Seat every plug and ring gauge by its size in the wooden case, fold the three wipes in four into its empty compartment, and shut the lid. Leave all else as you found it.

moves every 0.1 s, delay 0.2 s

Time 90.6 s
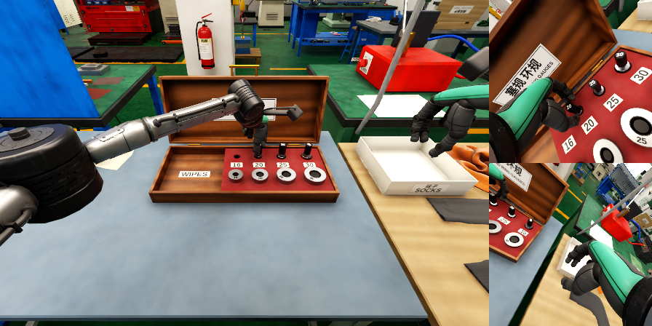C541 R591560331500600500505500600032t515523624i524570625m506570625r490540566l479540559e629532234 L513595373500600500475500403034t515478624i524428625m506428625r490459565l479461559e441544294 E500533

L497479498
L493478496
L486480491500499500500
L476484486499498500500
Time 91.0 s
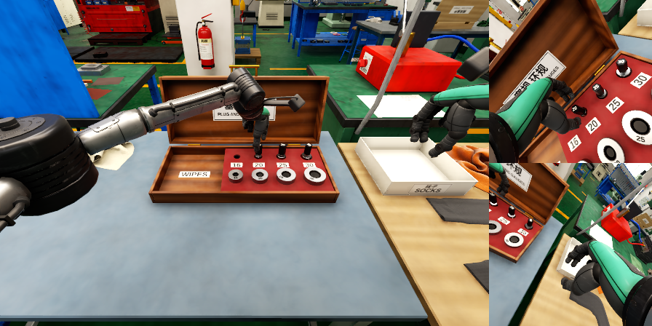C541 R591561331500600500505500600032t515523624i524570625m506570625r490540566l479540559e629532234 L512588373500600501475500403044t515482624i524424625m506424625r490460566l479461560e440540294 E500533

L468488481499498500500
L464489479500498500500
L462489478500498500500e457494486
L462489477499498500500
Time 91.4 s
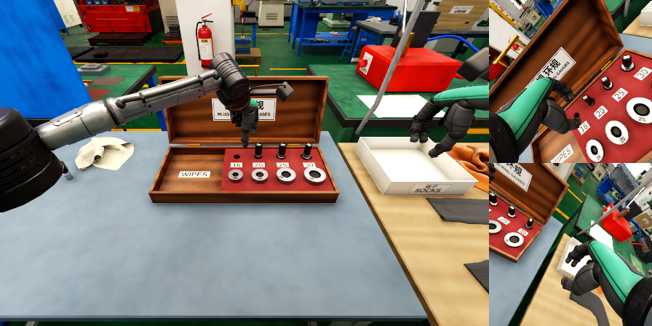C541 R591561331500600500505500600032t515523624i524570625m506570625r490540566l479540559e629532234 L503581367500600500477500403044t515483624i524424625m506424625r490460566l479461560e428538292 E500533

L462490479499498500500
L460492483499497500500
L458496488
L456498494499498500500
